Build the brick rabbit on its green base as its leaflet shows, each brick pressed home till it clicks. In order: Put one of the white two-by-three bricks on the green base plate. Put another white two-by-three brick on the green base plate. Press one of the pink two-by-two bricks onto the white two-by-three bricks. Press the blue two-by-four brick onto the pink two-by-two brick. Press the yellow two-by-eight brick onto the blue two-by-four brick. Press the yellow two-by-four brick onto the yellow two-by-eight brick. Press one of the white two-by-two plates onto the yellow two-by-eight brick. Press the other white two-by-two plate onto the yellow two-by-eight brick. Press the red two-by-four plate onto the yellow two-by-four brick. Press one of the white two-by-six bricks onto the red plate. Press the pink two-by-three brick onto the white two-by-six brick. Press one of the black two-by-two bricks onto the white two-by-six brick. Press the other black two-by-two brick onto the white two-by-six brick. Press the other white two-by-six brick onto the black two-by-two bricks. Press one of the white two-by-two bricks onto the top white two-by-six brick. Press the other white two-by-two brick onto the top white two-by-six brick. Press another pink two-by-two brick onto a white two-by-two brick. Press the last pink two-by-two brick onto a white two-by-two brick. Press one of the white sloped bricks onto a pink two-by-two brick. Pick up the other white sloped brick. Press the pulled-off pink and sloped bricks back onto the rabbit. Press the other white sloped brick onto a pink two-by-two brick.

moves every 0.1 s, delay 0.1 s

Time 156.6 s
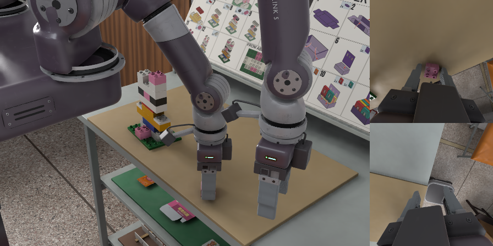C530 R535622392499600500456500410061e514498397 L511654443500600500496500400048e466546460

L498499500500500500466
L498499501
L498494501
L498486501
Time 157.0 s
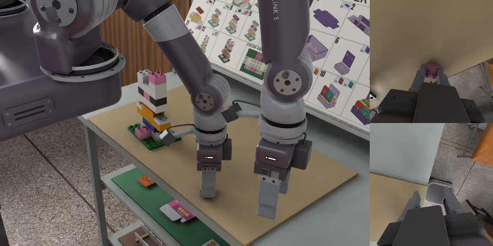C530 R535622392499600500456500410061e514498397 L510654443500600500496500400030e466546460

L496476504500498499500
L490466508500495500500
L485460514500493500500
Re499501499 L478459520501492501500e485457512
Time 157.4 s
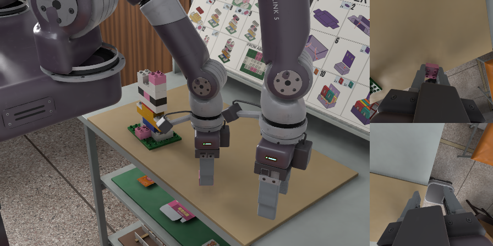C530 R535622392499600500456500410061e514498397 L509645445501600500499500400030e465536461

L473461525501491501500
L470464528500491501500
L469467529500491501500
L469468530501491501500
